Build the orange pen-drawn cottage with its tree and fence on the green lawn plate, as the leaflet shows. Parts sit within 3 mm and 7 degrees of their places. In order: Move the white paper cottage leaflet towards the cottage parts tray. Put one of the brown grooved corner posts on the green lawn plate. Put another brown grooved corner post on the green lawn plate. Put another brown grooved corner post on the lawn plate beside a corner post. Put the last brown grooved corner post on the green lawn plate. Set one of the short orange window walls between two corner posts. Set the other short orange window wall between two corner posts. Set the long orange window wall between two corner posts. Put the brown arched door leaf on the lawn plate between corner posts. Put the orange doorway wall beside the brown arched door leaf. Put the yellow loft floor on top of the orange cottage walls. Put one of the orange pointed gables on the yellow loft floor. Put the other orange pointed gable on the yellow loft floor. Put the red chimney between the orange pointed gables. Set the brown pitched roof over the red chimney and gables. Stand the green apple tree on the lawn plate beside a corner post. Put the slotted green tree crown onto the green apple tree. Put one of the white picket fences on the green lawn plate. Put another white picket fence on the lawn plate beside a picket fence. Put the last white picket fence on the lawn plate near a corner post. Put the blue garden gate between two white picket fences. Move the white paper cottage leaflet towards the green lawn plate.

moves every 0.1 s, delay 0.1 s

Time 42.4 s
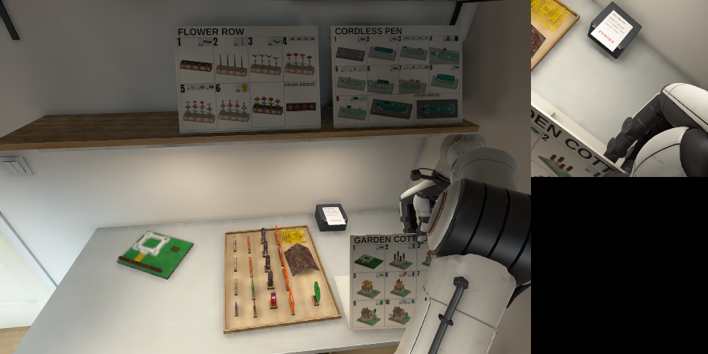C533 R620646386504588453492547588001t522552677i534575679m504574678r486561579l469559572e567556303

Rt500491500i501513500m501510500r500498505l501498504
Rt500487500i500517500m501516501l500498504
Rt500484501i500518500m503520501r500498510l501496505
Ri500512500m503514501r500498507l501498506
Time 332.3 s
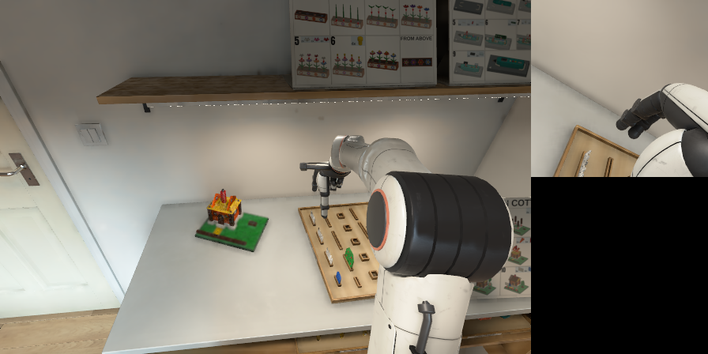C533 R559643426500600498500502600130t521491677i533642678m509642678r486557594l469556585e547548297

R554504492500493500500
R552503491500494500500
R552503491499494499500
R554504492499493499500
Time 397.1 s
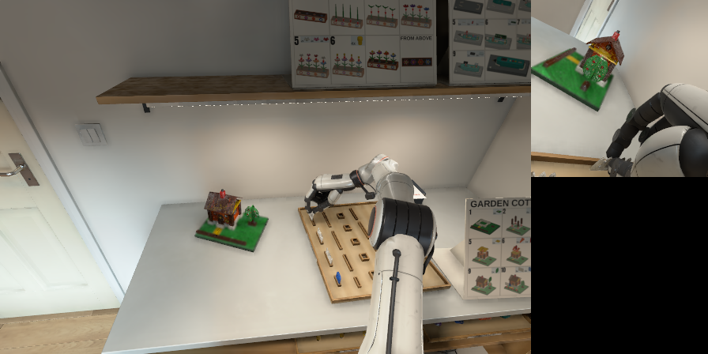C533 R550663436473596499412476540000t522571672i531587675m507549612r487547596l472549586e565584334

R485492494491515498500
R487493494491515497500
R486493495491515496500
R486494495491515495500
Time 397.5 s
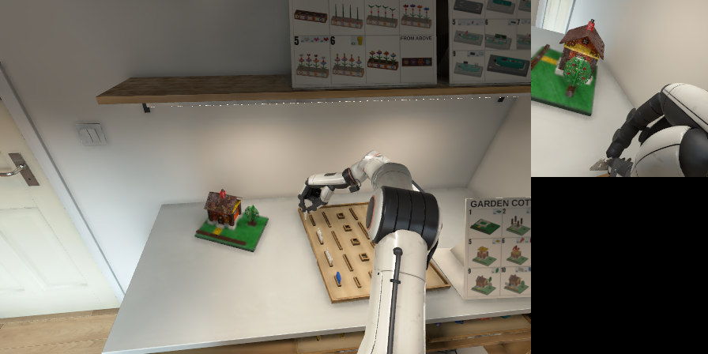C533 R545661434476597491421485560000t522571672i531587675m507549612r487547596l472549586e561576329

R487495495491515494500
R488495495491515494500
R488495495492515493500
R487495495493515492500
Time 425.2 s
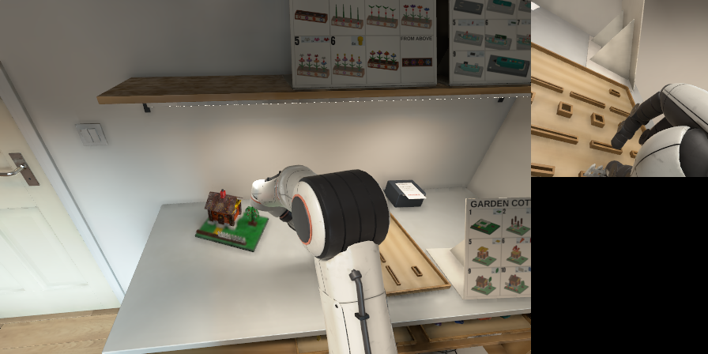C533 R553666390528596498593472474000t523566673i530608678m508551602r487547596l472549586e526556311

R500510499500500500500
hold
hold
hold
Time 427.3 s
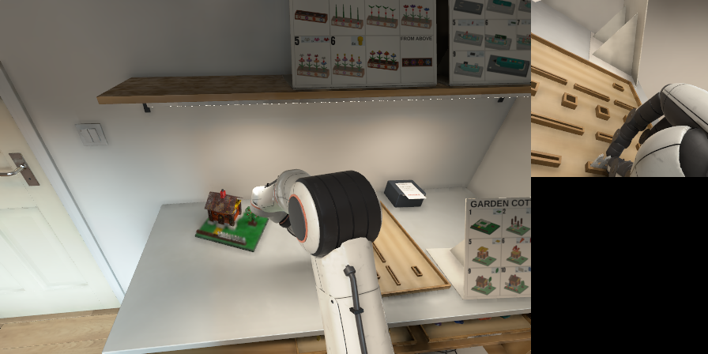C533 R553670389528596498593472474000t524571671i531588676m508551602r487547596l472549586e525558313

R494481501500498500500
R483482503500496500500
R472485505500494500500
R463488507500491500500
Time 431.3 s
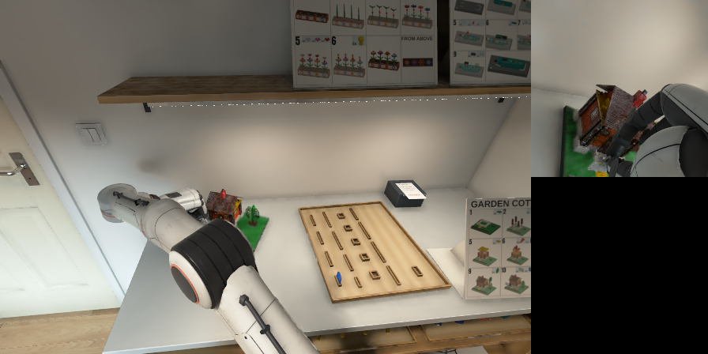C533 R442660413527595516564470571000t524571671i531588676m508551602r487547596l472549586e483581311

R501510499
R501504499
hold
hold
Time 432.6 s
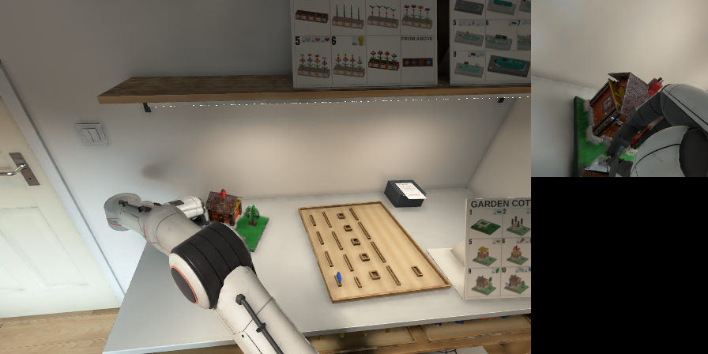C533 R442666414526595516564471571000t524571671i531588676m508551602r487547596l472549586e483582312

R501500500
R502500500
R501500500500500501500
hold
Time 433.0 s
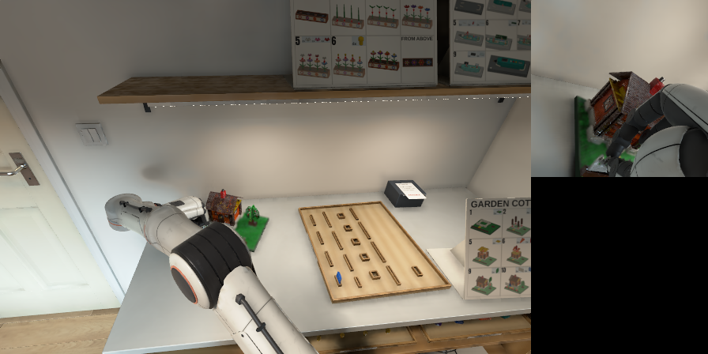C533 R442666415526595516564471571000t524571671i531588676m508551602r487547596l472549586e483583312

R499499499
R499499499500500501500
R500500499501500502500
R502500499502500504500
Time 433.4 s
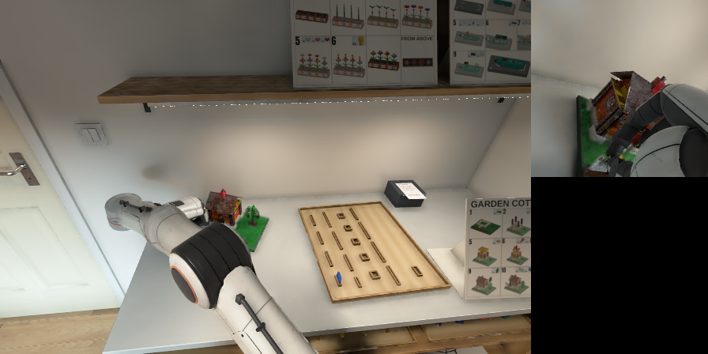C533 R442667415524596516565472571000t524571671i531588676m508551602r487547596l472549586e483582312

R503501498502500505500
R504501498501500506500
R504501498502499505500
R504502498502500505500
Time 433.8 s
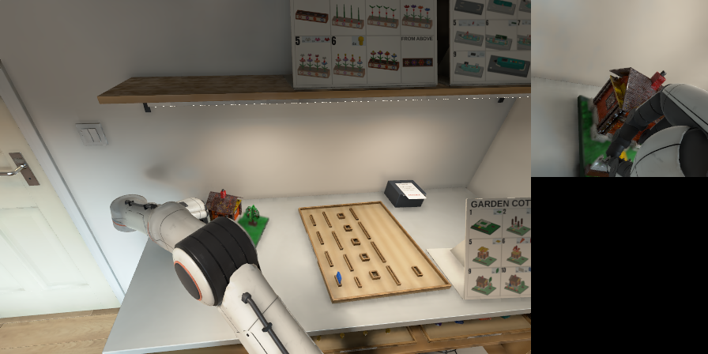C533 R442667415517597518566475571000t524571671i531588676m508551602r487547596l472549586e485579311

R503503498501500504500
R502503498
R501502498500500501500
R501501499
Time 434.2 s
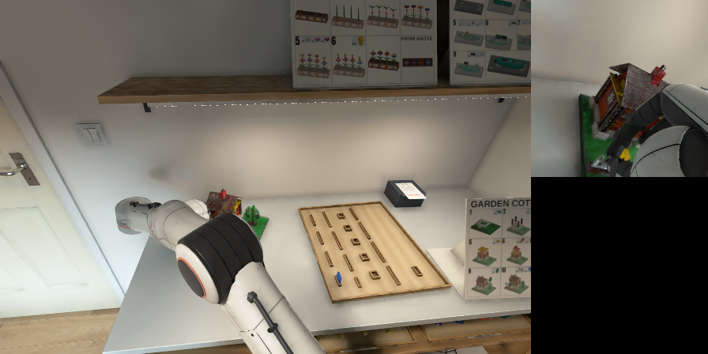C533 R443669414513597520567477570000t524571671i531588676m508551602r487547596l472549586e487576310

R501499499500500500500
R501499499
hold
hold
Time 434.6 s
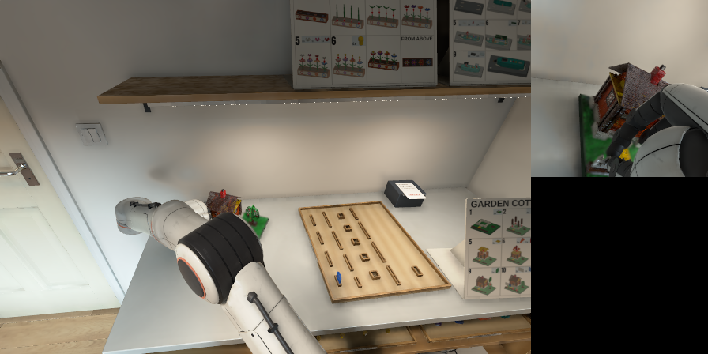C533 R443669414513597520567477570000t524571671i531588676m508552602r487547596l472549586e487575310

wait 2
Rt499495502i500499499
Rt498489504i499507499
Rt497485505i498507499
Ri498507499
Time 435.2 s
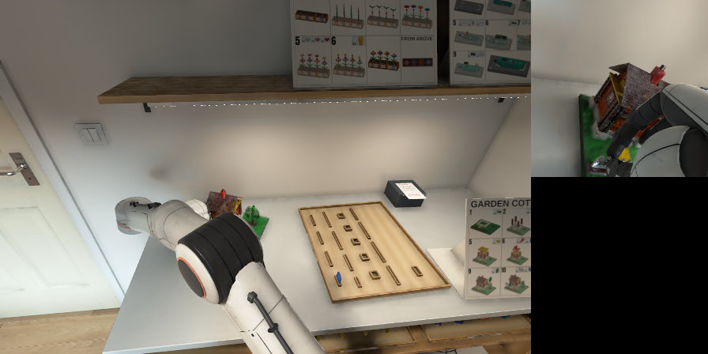C533 R443669414513597520567477570000t523564674i531591675m508551602r487547596l472549586e487576310

Rt500502499i500511501
Rt502508497i501514502
Rt502509497i500509502
Ri500504501
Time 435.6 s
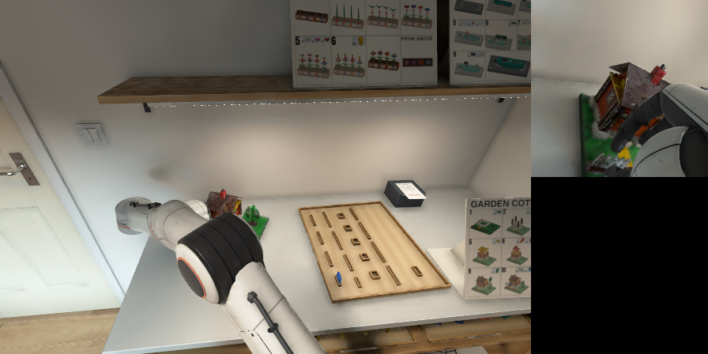C533 R443669414513597520567477570000t523563674i530606677m508551602r487547596l472549586e487575310

Ri500501501
hold
hold
hold
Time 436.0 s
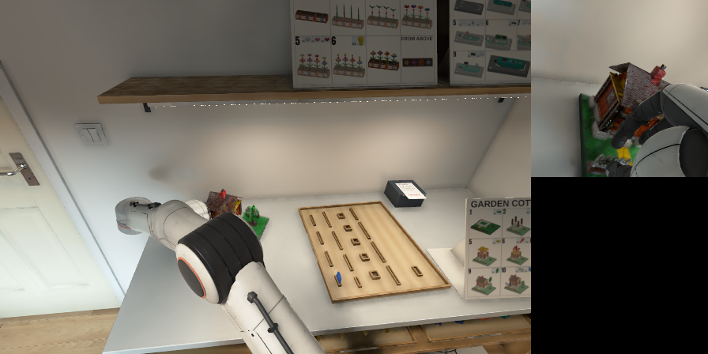C533 R443669414513597520567477570000t523566673i530608678m508551602r487547596l472549586e487575310

hold
hold
R501495499
R501490499
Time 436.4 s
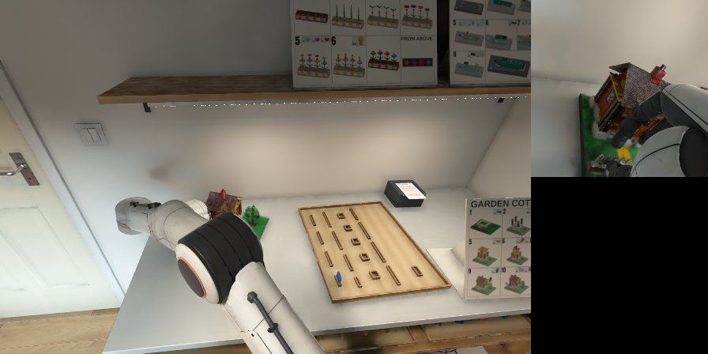C533 R443669414513597520567477570000t523566673i530608678m508551602r487547596l472549586e487575310

R502481499
R504475498500501500500
R510473496500503500500
R517476493500505500500
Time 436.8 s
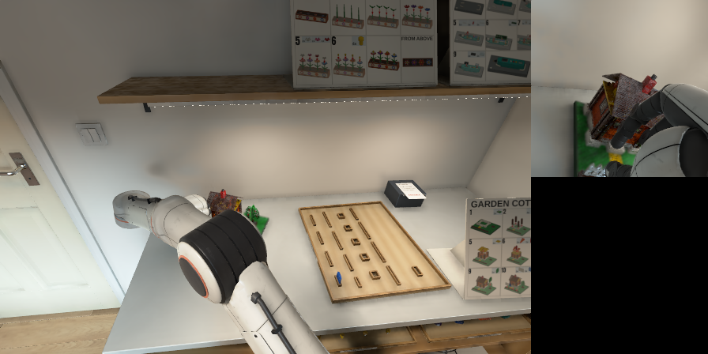C533 R444660414513597520568477570000t523566673i530608678m508551602r487547596l472549586e490571308

R527483489500507500500
R536491485500509499500
R544498482500511499500
R546501481500512499500
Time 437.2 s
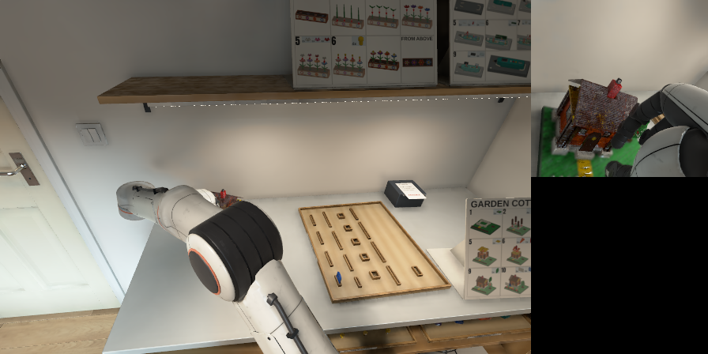C533 R457655409515597519575476561000t523566673i530608678m508551602r487547596l472549586e497564304

R548502481499513499500
R548503481499513499500
R549504480500515498500
R548504480500515498500
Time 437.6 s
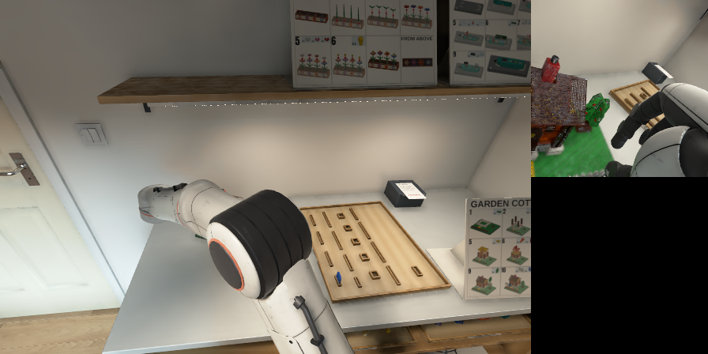C533 R477656400518597516586476546000t523566673i530608678m508551602r487547596l472549586e504557301

R547503481499515498500
R549503481499516499500
R548504481500516499500
R548504480500516498500
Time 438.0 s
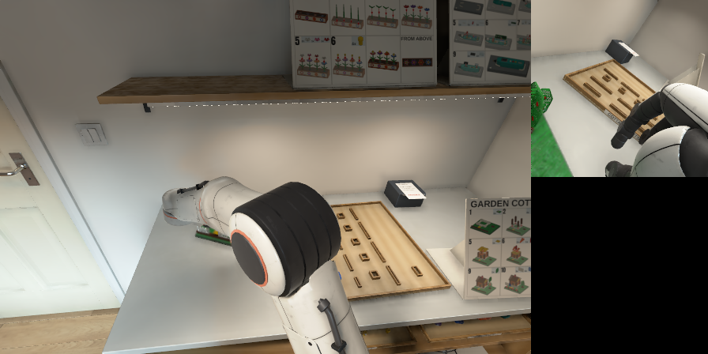C533 R498658392522597512594476525000t523566673i530608678m508551602r487547596l472549586e511554299

R549503480499516498500
R549503481499515498500
R549504481500515498500
R549504481500514499500
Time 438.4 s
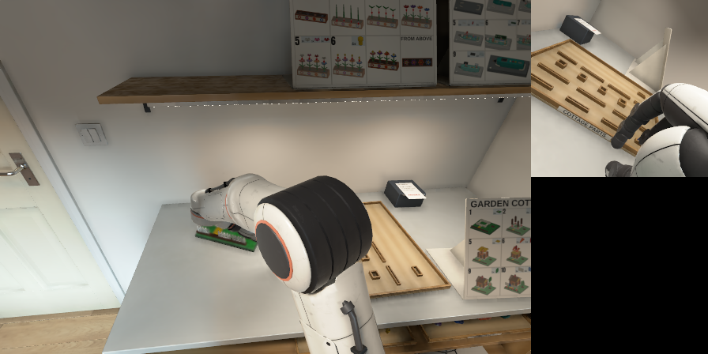C533 R519659383526596506597474504000t523566673i530608678m508551602r487547596l472549586e518551298

R548503481500513499500
R549503481499513498500
R546503482499512498500
R543503483500510499500
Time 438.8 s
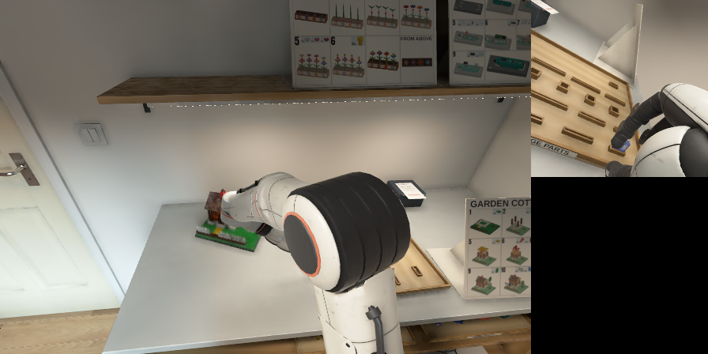C533 R537661376527596502596474487000t523566673i530608678m508551602r487547596l472549586e523549297

R536502485500508499500
R528502488500506498500
R519501493
R512501496500502499500
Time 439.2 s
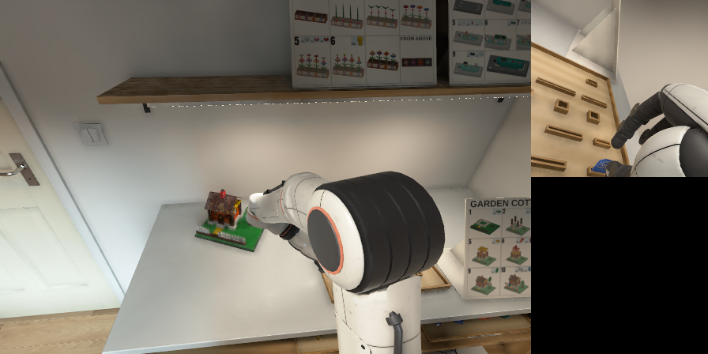C533 R553662369527596499593473475000t523566673i530608678m508551602r487547596l472549586e529547295

R505500498
hold
R501499499
hold
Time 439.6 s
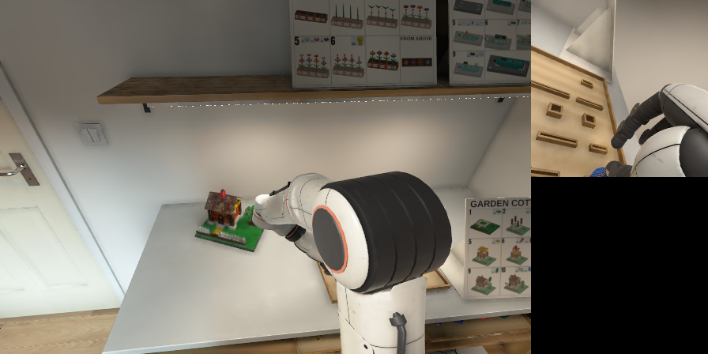C533 R556662368528596498593473474000t523566673i530608678m508551602r487547596l472549586e529547295

hold
R500503500
R501507500
R501512499
R501515499
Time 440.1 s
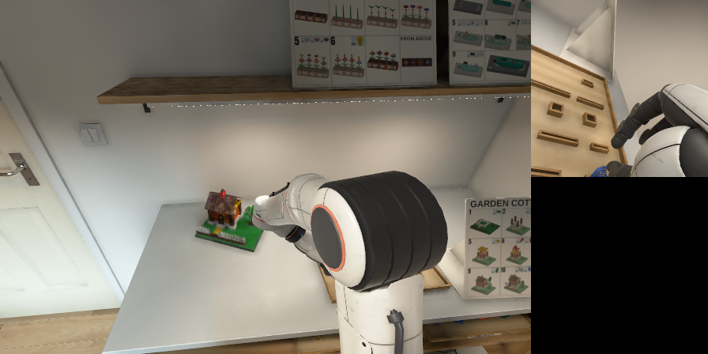C533 R556664369528596498593473474000t523566673i530608678m508551602r487547596l472549586e529547296

R500513499500499500500
R500509499
hold
R501500499
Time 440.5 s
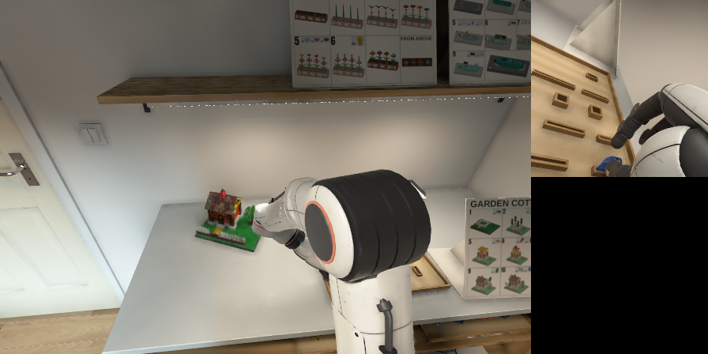C533 R556670368528596498593472474000t523566673i530608678m508551602r487547596l472549586e528549299

hold
hold
Rt501506497i500491500
Ri502493501
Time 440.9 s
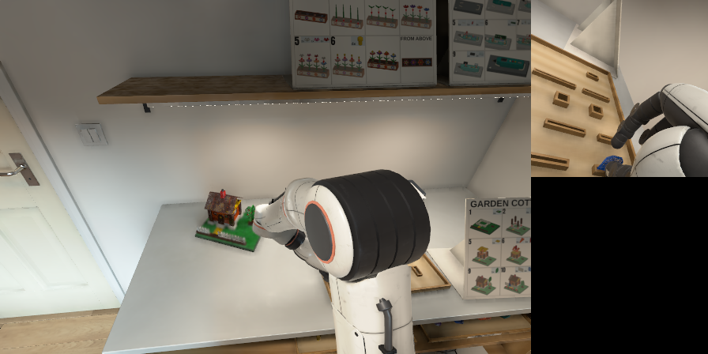C533 R556670368528596498593472474000t523566673i530608678m508551602r487547596l472549586e528549299

Ri501487498
Ri500486497
Ri499487497
Ri499489498
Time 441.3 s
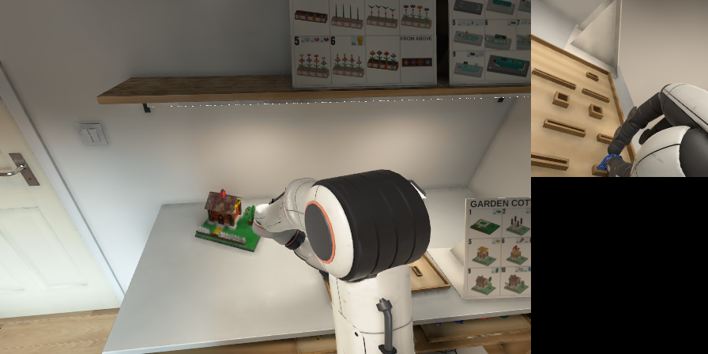C533 R556670368528596498593472474000t524570671i531590676m508551602r487547596l472549586e528549299

Rt501503499i500489497
Rt501506498i500489497
Rt502509497
Rt502511496
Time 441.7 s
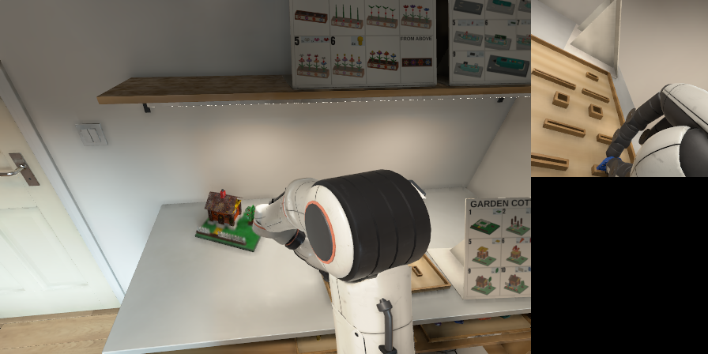C533 R556670368528596498593472474000t524569671i532587676m508551602r487547596l472549586e528549299

Rt502512496
hold
hold
R500496500
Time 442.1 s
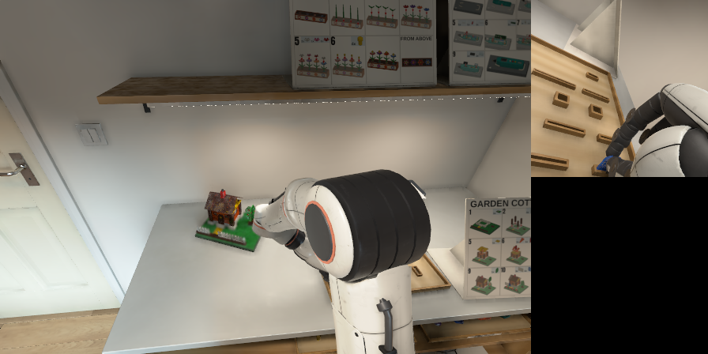C533 R556670368528596498593472474000t525571672i532588676m508552602r487547596l472549586e528549299

R500492500
R498485501
R493481502
R482482506
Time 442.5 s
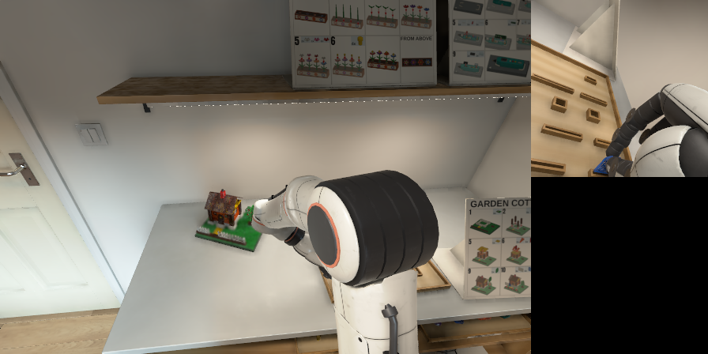C533 R554664369528596498593473474000t525571672i532588676m508552602r487547596l472549586e529548296

R472485511
R463488515
R456489518
R454490519
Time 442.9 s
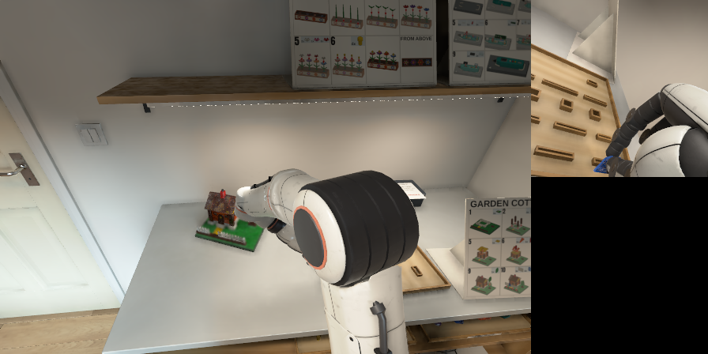C533 R542659374528596498593472474000t525571672i532588676m508552602r487547596l472549586e525549298

R453490519
R452490519
R453490519
R453489519500496501500
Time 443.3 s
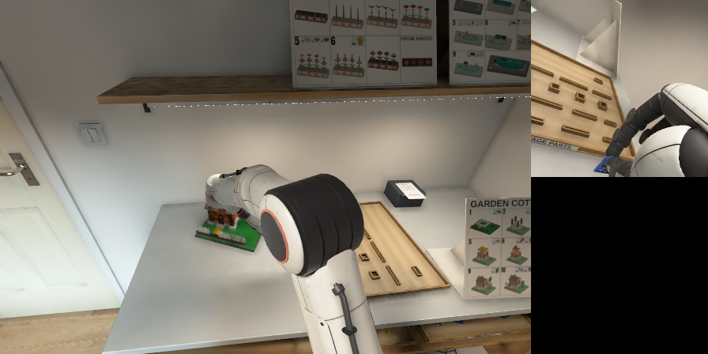C533 R518653384529596498592472474000t525571672i532588676m508552602r487547596l472549586e514557308

R456490517500492501500
R459491515500487501500
R463492514500483501500
R467492513501482501500
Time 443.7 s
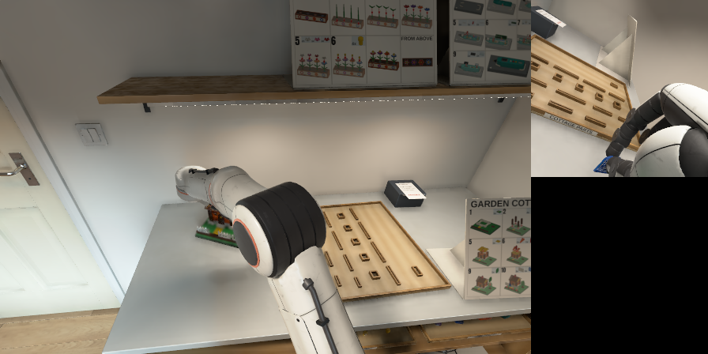C533 R502650390529596501595471488000t525571672i532588676m508552602r487547596l472549586e507561309

R469492512501481501500
R472492510500481501500
R472492510500481501500
R473492510501481501500
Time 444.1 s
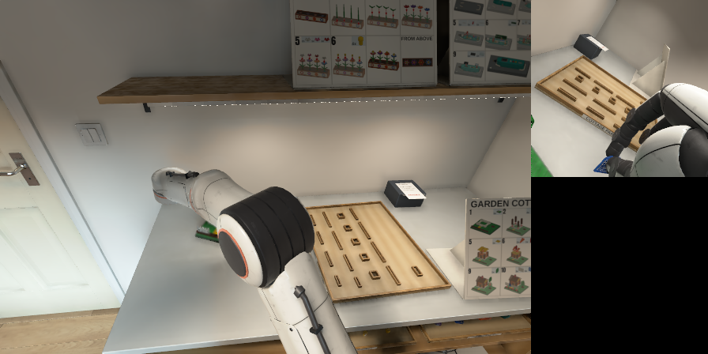C533 R489647396528596508595472514000t525571672i532588676m508552602r487547596l472549586e503561306

R473493510501481501500
R474493509501482501500
R473493509501481501500
R472492510500481501500
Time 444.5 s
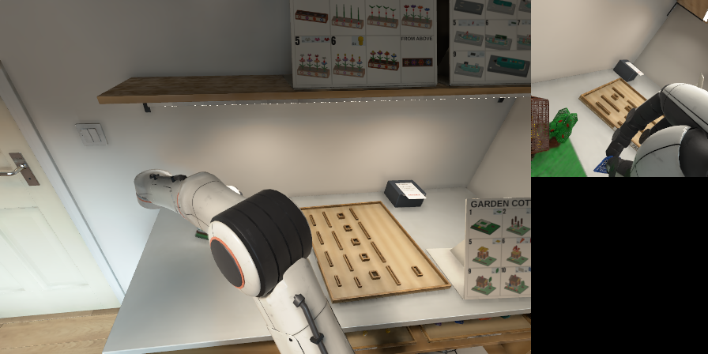C533 R475644402524596516586472543000t525571672i532588676m508552602r487547596l472549586e502559302

R472492511500481501500
R471492511501482501500
R471492510501483501500
R474493510501486501500
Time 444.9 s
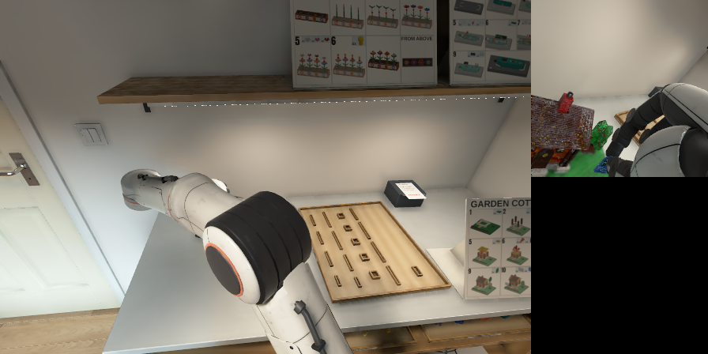C533 R462641407519596521572472564000t525571672i532588676m508552602r487547596l472549586e501559300

R478494509500489501500
R483495506500492501500
R490496503501495501500
R496497501
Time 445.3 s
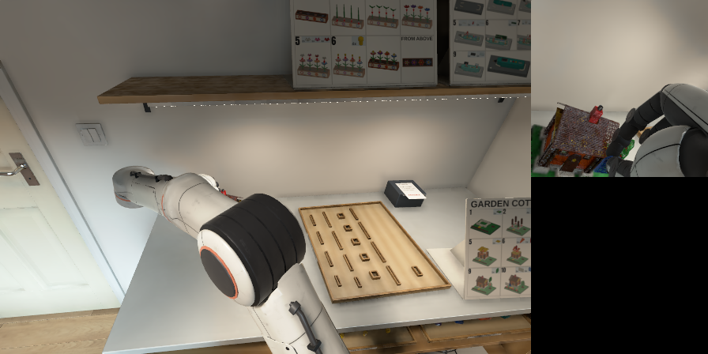C533 R454639410516596522564472572000t525571672i532588676m508552602r487547596l472549586e499559300

hold
R501499500
hold
R501500499
R500502499499500500500
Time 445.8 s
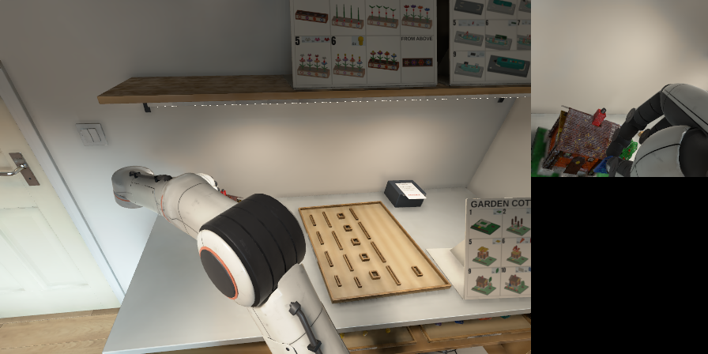C533 R453639411515596523563472572000t525571672i532588676m508552602r487547596l472549586e499559300

R499504499499500498500
R499508500498499496500
R498512499497499494500
R497517500495500491500
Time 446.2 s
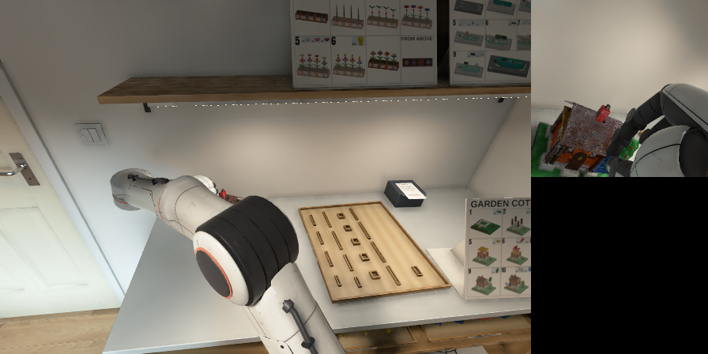C533 R453643410521596520561471574000t525571672i532588676m508552602r487547596l472549586e496562302

R496522500495499490500
R498530500497499493500
R501534499499500497500
R501530499
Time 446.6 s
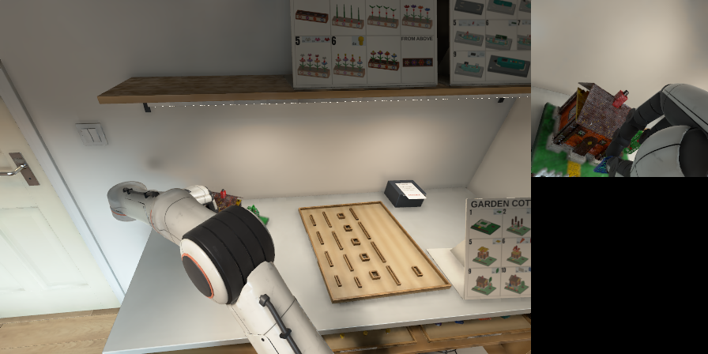C533 R452654410531594515558469576000t525571672i532588676m508552602r487547596l472549586e491569306

R501523499
R501514499
R501509499
hold
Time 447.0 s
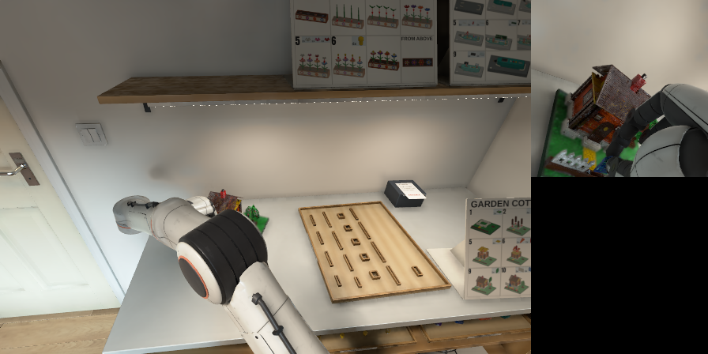C533 R452663410531594515558469575000t525571672i532588676m508552602r487547596l472549586e489573308

hold
R501498499
hold
hold
R501500500499499500500
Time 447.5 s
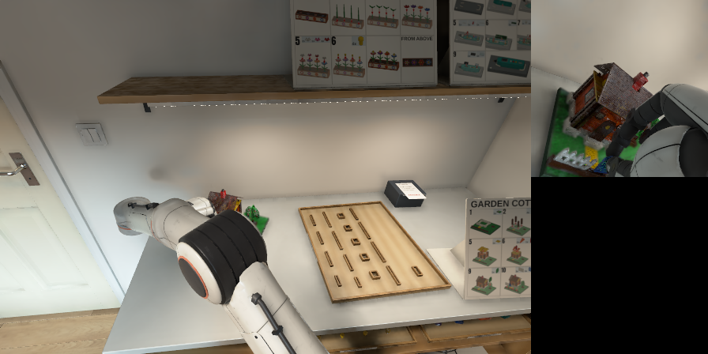C533 R452664410531594515558469576000t525571672i532588676m508552602r487547596l472549586e489573308

R502501500498499501500
R502501500
R502500500
hold
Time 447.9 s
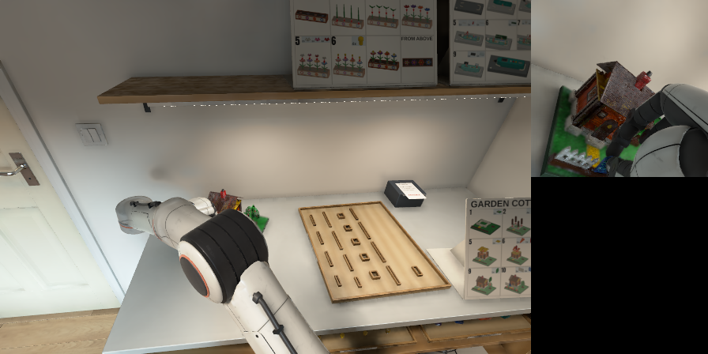C533 R452665411530594514557471577000t525571672i532588676m508552602r487547596l472549586e489573308

R502500500
R502500501
R501501501
hold
R501500500
